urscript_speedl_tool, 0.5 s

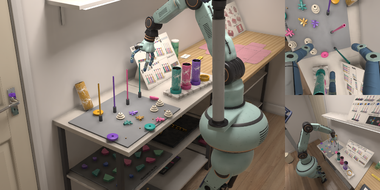R -4 804 2037, -25 97 0, -21 -6 98, 111, tips 0 -64 147, 55 32 147, -55 32 147. Base. Camera 1057, 0 44 90, 100 0 0

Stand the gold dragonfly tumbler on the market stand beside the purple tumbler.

speedl(in_tool([0.253, -0.003, 0.096, -0.04, 0.27, -0.61]), a=5)
rq_move(55)
set_thumb([0.000, 0.000, 0.000])
set_index([0.000, 0.000, 0.000])
set_middle([0.000, 0.000, 0.000])
set_base([0.000, 0.000, 0.000])
